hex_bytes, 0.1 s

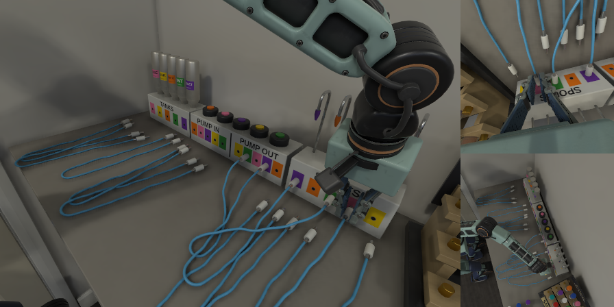R 235 299 314, 24 93 27, -75 0 67, 12. Base. Camera 1227, 3 52 85, 100 -6 0

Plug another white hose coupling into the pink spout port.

800800800800800800FF0800800800
